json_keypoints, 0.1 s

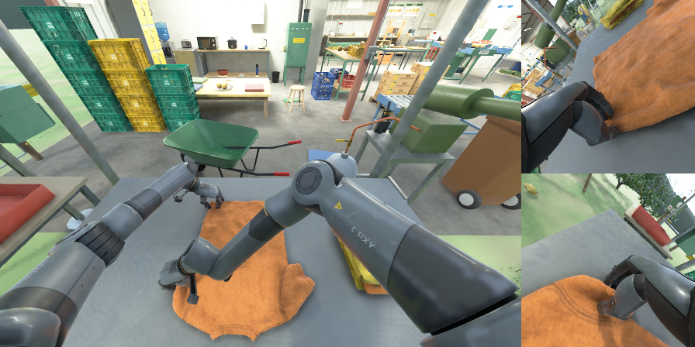R 313 261 18, 1 0 -100, 0 100 0, 26, tips 16 25 124, 25 67 125, 6 68 125, -14 67 121. L 635 218 17, 0 0 -100, -17 99 0, 20, tips 17 -28 123, 25 -64 124, 6 -64 124, -14 -62 121. Base. Head 0 42. Camera 132 -1 671, 74 0 -67, 0 -100 0
{"right": {"points": [312.1, 261.2, 137.8, 313.3, 238.1, 17.8, 313.5, 284.5, 17.8], "thumb": [16.4, 24.5, 123.8], "index": [25.4, 67.3, 124.7], "middle": [5.6, 67.6, 124.8], "ring": [-14.4, 67.3, 121.0]}, "left": {"points": [635.1, 217.7, 137.0, 631.8, 237.5, 17.1, 638.7, 198.3, 17.0], "thumb": [17.1, -27.7, 123.4], "index": [25.1, -63.9, 124.1], "middle": [5.6, -64.1, 123.9], "ring": [-14.0, -62.5, 121.4]}, "base": [0.0, 0.0, 0.000], "head": [-0.001, 0.733]}

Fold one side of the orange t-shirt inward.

{"right": {"points": [313.0, 257.8, 134.7, 314.0, 239.5, 14.6, 314.1, 277.3, 14.8], "thumb": [16.5, 29.5, 123.8], "index": [25.4, 62.3, 124.7], "middle": [5.6, 62.7, 124.8], "ring": [-14.4, 62.4, 121.0]}, "left": {"points": [636.4, 215.2, 134.8, 633.4, 232.5, 14.9, 639.3, 198.7, 14.8], "thumb": [17.1, -31.2, 123.9], "index": [25.1, -61.0, 124.6], "middle": [5.6, -60.1, 124.4], "ring": [-13.0, -56.5, 120.4]}}
